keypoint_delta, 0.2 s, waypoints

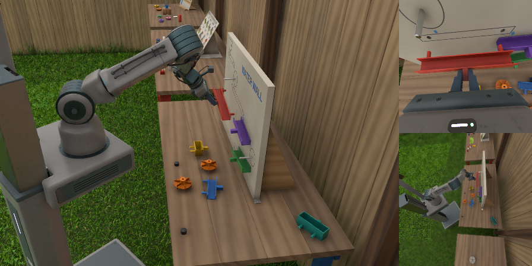R 77 707 1444, 61 77 19, 14 13 -98, 13. Base. Camera 967, 1 52 86, 100 -2 0

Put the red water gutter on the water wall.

R510487491501501488497498514 B500500500
